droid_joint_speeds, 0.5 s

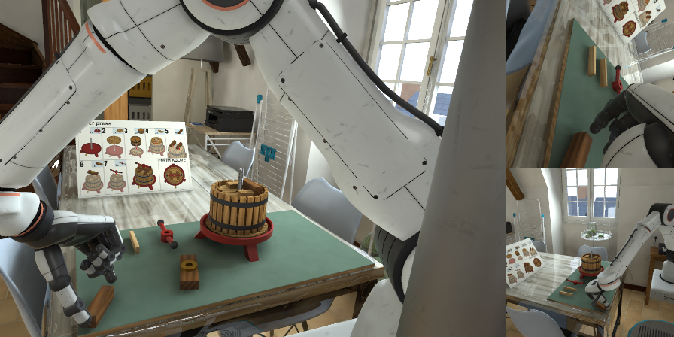R joints -59 38 97 -68 83 73, 450 355 53, -15 -40 -91, 93 -36 1, 69, tips 22 5 177, 22 127 178, 9 62 106, -14 57 94, -31 56 85. Torso joints 461. Base. Camera -160 338 463, 88 -40 -25, -39 -92 9

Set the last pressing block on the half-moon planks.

[0.00, 0.01, 0.01, 0.00, -0.02, 0.02, 0.50, 0.000, 0.000, 0.000, 0.000, 0.000, 0.000, 0.000, 0.000, 0.000, 0.000, 0.000, 0.000, 0.000, 0.000, 0.000, 0.000, 0.000, 0.000, 0.000]
